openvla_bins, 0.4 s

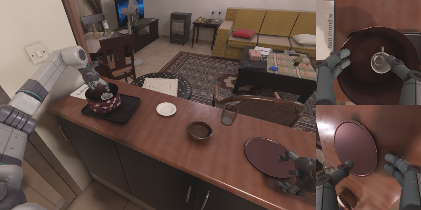R 432 230 547, 10 32 94, -12 94 -31, 63, tips 0 -39 146, 12 42 147, -12 42 147. L -319 -96 886, 16 50 85, 93 22 -31, 76, tips 0 47 145, 12 -46 146, -12 -47 146. Camera 1513, -3 -77 -64

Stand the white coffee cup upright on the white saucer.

126 95 94 138 130 127 123 128 128 128 128 126 128 128 126 128 147 125 114 141 131 123 154 128 128 128 128 128 128 128 129 128
